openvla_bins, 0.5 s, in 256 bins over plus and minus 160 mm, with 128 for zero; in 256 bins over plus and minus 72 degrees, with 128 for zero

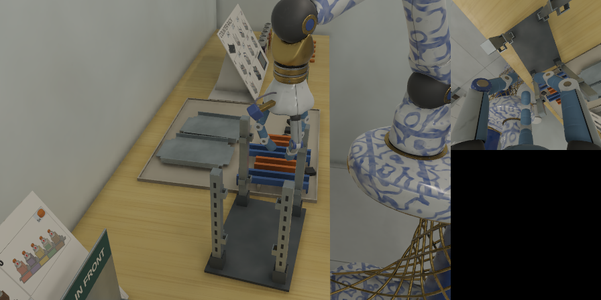R 117 -8 830, 2 81 58, -23 -56 79, 34, tips 0 -25 147, 21 12 146, -22 13 147. Base. Camera 749, 0 -84 -55

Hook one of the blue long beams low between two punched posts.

131 82 198 127 75 88 60 128 128 128 128 128 128 128 128 128 128 128 128
